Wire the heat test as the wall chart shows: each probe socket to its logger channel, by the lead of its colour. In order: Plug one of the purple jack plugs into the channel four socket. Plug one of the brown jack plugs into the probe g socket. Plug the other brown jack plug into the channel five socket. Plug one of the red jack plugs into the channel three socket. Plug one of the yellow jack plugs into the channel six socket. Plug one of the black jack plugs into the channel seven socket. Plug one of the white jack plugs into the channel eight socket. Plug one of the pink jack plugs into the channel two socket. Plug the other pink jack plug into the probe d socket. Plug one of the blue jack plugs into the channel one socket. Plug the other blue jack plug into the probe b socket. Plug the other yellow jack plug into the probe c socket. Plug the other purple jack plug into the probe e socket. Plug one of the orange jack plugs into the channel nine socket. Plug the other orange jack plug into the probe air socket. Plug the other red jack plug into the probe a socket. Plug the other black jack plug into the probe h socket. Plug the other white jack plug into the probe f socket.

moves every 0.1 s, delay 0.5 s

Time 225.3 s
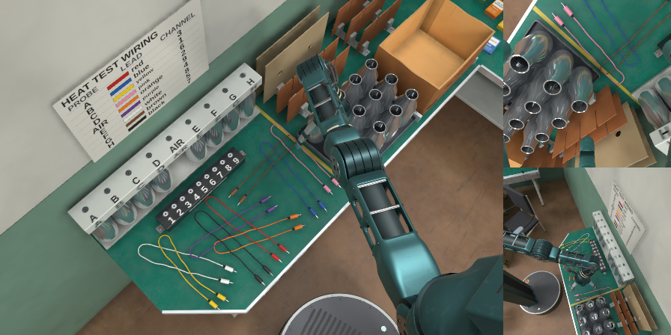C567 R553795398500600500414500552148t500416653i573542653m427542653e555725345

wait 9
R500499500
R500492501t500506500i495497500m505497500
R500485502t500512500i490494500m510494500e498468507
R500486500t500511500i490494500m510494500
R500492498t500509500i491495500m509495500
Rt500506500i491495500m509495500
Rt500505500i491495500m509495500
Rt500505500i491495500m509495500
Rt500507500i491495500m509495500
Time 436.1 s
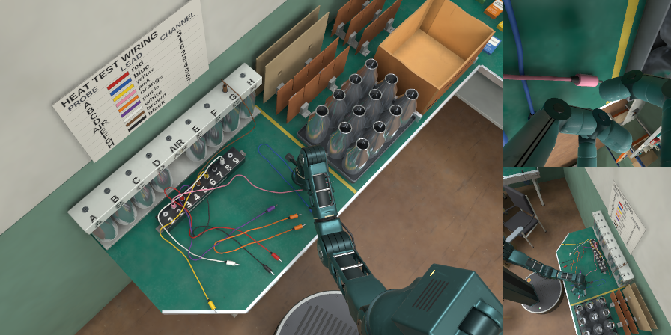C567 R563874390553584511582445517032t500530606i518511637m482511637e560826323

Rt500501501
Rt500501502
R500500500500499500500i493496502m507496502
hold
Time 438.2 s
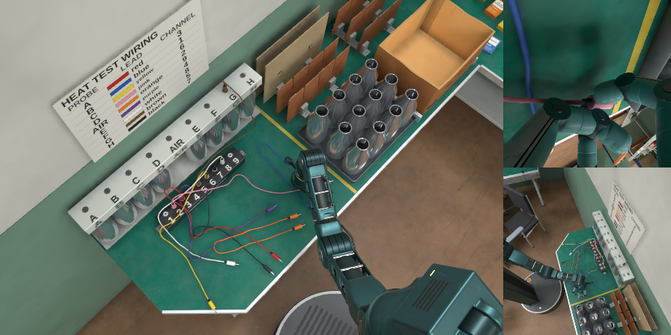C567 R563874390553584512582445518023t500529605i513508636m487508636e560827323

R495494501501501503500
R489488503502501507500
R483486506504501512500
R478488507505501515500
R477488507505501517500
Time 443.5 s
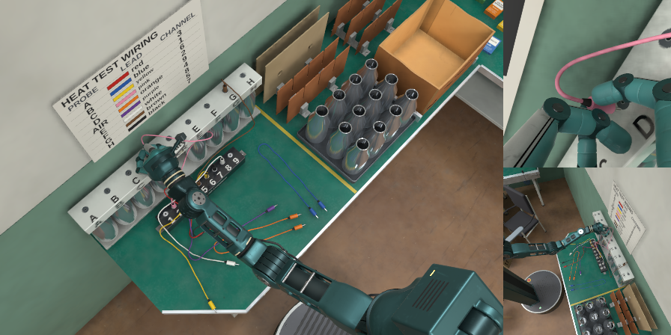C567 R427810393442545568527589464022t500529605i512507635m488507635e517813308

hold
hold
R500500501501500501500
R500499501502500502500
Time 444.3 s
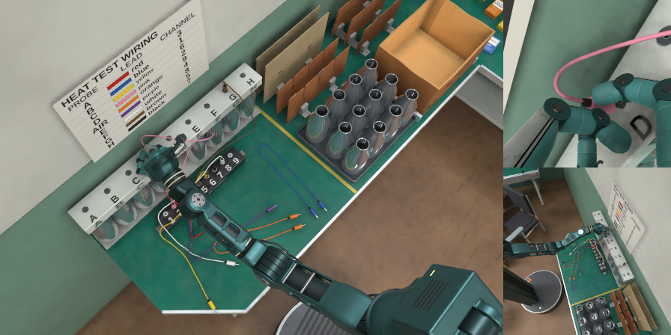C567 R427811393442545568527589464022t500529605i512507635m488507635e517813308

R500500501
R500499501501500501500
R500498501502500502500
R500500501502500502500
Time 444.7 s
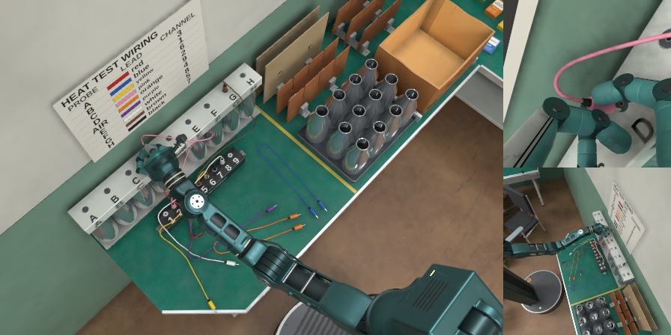C567 R427810393441541570525591467022t500529605i512507635m488507635e517813308

R500500501
R500501501501500501500
R500502501
R500502500501500501500
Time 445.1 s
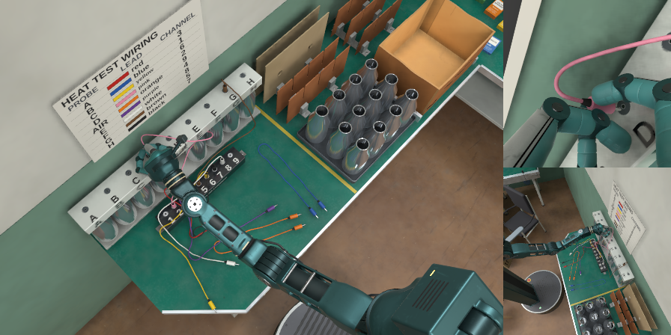C567 R427810394440539570523592469022t500529605i512507635m488507635e517813309

hold
R499500499500500500500
hold
R500499500
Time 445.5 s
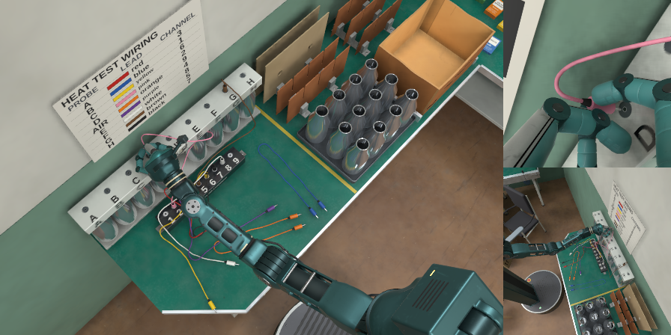C567 R426810394440536571521593471022t500529605i512507635m488507635e518813309

hold
hold
R502503500502501501500
R502506499505501502500
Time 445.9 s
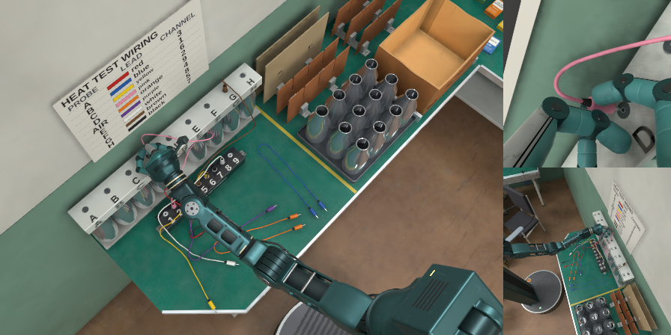C567 R426811394439535571520594471022t500529605i512507635m488507635e517813309

R501507498
R500506498
R501507499
R501507500
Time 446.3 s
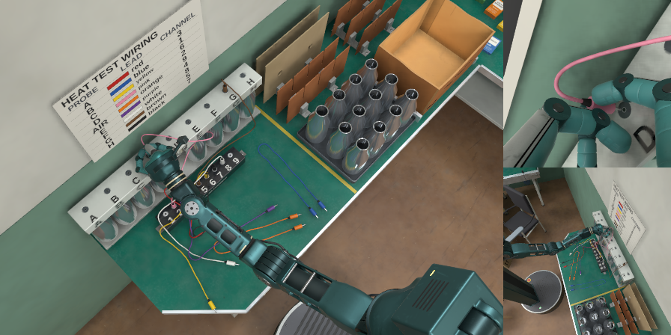C567 R427810394440535572520594472022t500529605i512507635m488507635e518814308

R500509500
R500510500500499499500
hold
hold
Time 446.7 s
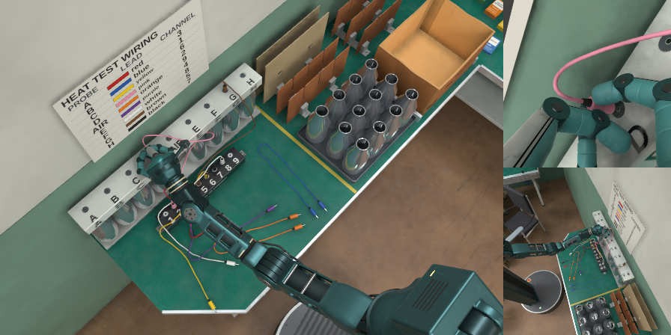C567 R427813394439531573518595475022t500529605i512507635m488507635e518815308

hold
R500504501t500500499i496498497m504498497
R500502501499500499500t500499500i499500500m501500500
R501500500497501497500t500499501i501500500m499500500
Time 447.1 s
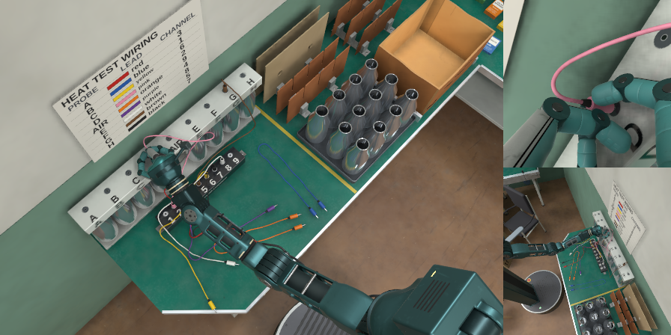C567 R427814394439530573518595476021t500529605i512507635m488507635e518815308

R502499499495501495500t500498502i501501500m499501500
R502497498494500495500t500498502i502501500m498501500
R502496498495500495500t500495504i503502500m498501500
R502495498495500495500t500474520i508505501m492505500
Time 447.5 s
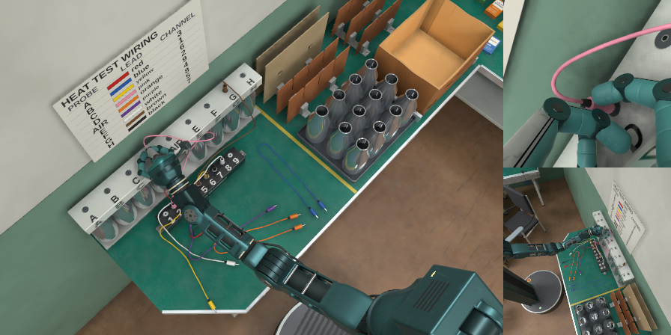C567 R427814394439530573519595476022t500529605i512507635m488507635e518815308

R502494497496499496500t500464524i510506501m489506500
R502492496t500464521i507504501m492504500
R501492498500500499500t500479511i502501501m498501501
R499493501t500487506i498499501m502499501
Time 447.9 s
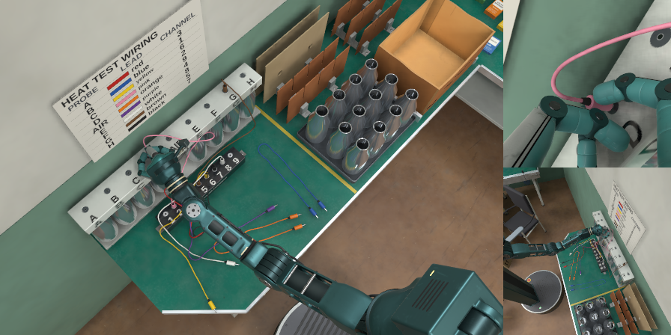C567 R428813393442540571524592469023t500527607i514508635m486508636e518815308

R497495504t500493503i497498500m503498500
R495498506t500495502i496498500m504498500
R496499505
R498500502
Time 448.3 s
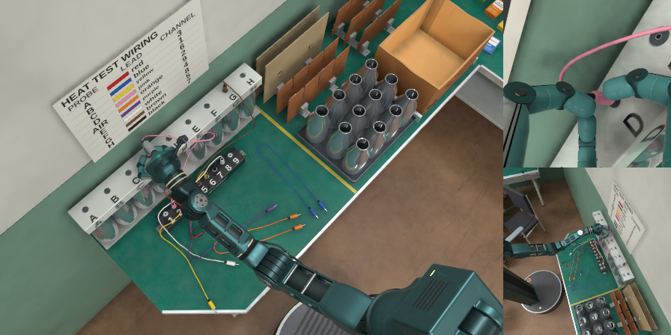C567 R429810392443545569529589465028t500487633i523513636m476514636e518815308

Rt500499500
hold
hold
Rm501500500
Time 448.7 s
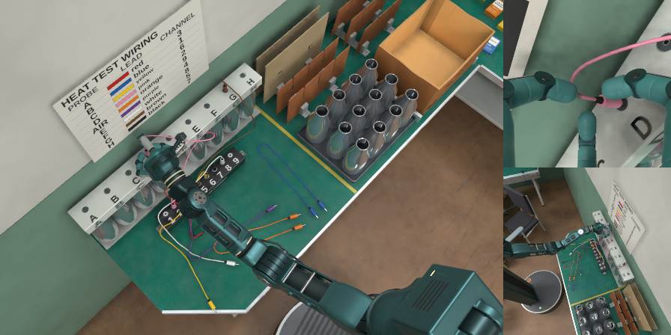C567 R427809394443545569529589465028t500480636i520511637m480512636e517812309

Ri498499501m502499501
Rm502499501
Ri497498500m503498500
Ri497498499m503498499
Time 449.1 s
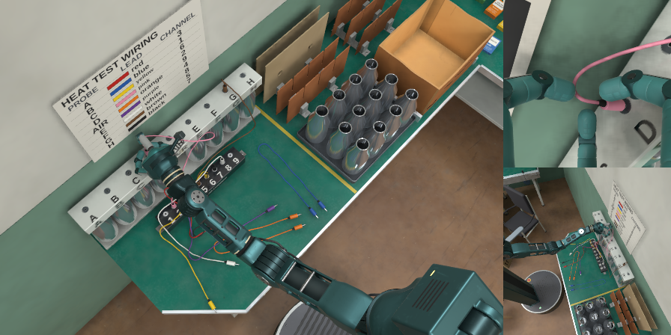C567 R427809394443545569529589465026t500479636i518510637m482510637e516812309

Ri496498499m503498499
Rm503498499
Ri497498499m503498499
Ri496498499m503498499
Rm503498499
Ri496498498m503498499
Ri496498498m503498499
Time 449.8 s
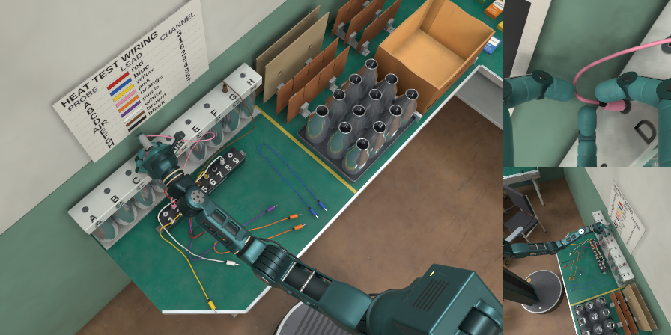C567 R427809394443545569529589465020t500479636i514508637m486508636e516812309

Rm503498499
Ri497498498m503498499
R500502500i497498498m503498499
R500508501m503498498
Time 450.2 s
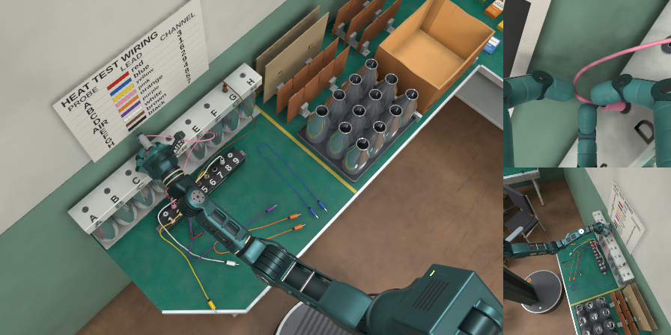C567 R427809394443545569529589465015t500479636i510506636m489507635e516812309

R500514501i497498498
R500519501
R500521501i497498499m503498499
R499521501
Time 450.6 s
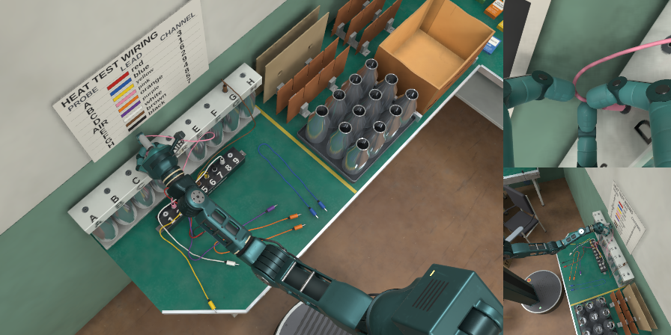C567 R427809394443545569529589465010t500479636i507504634m491505635e516812309

R499518502
Rm502499500
R500516502
R500510501
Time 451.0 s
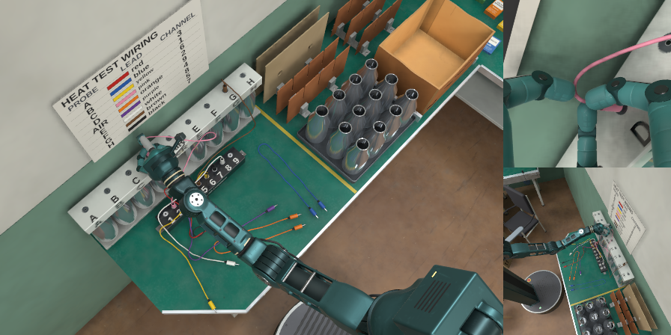C567 R427811394443544569528590466009t500479636i507504633m492505634e517812309

R500505501
hold
hold
hold
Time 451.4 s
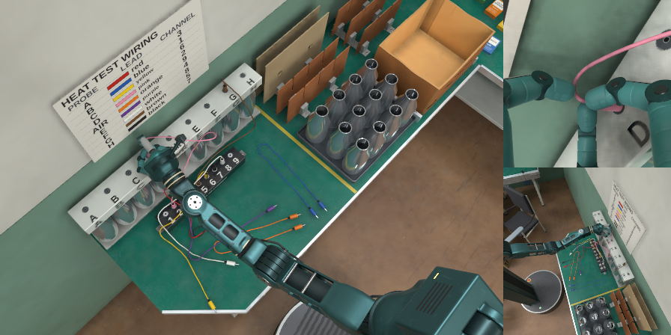C567 R427812394443544569528590466009t500479636i507504633m492505633e516811309

R501504501t500501500i512507503m490506503
R501503501t500501500i516509503m487508503
R502502499t500501500i517510503m485508503
R504498495t500500499i506503501m494503501
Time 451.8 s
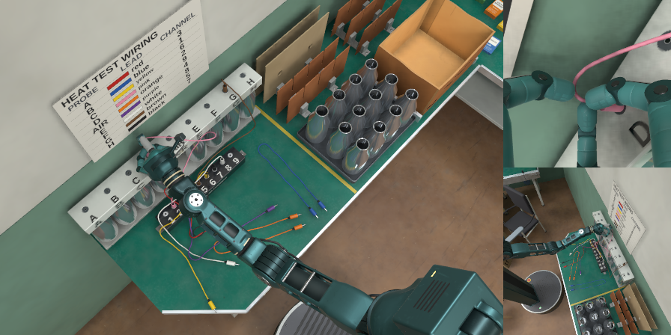C567 R427812394443545569528589466009t500479636i507504633m492505634e517812309

R506497492i499500501m501500500
R508496491i497498500
R513495490502499502500
R520495490504497504500t500502500
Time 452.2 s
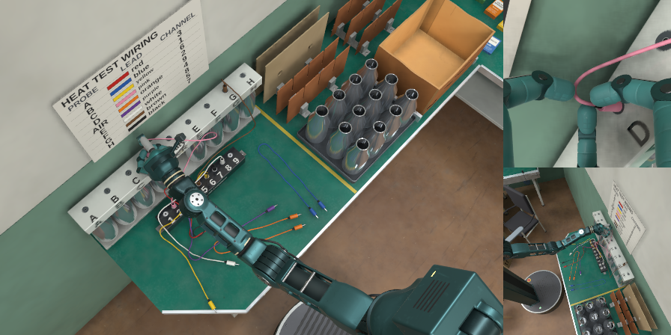C567 R427812394443545569529589465024t500479637i517510636m483510637e517813309

R527495495507494507500
R530496499509492510500
R524500501506493508500
R514502502503496504500
